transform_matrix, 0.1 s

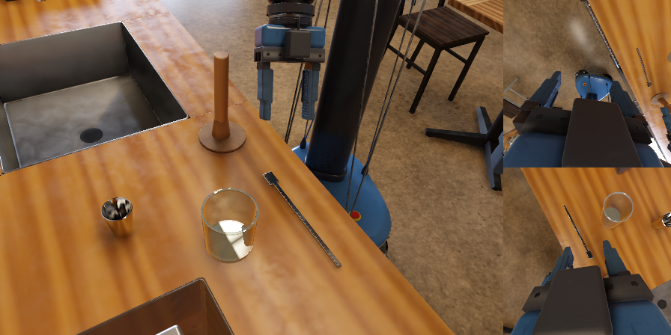R 597 -105 1087, 53 18 -83, 45 -89 10, 58. L 682 215 1153, 0 0 -100, 0 -100 0, 94. Camera 1092 -48 1478, -68 -14 -72, -26 96 6
right matrix: 0.721 0.449 0.528 0.597 0.424 -0.888 0.176 -0.105 0.548 0.096 -0.831 1.087; gripper: 0.058
left matrix: 1.000 -0.001 0.002 0.682 -0.001 -1.000 0.001 0.215 0.002 -0.001 -1.000 1.153; gripper: 0.094

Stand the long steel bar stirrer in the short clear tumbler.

right matrix: 0.718 0.530 0.451 0.628 0.495 -0.845 0.204 -0.077 0.489 0.076 -0.869 1.051
left matrix: 1.000 -0.001 0.001 0.683 -0.001 -1.000 0.000 0.215 0.001 0.000 -1.000 1.152
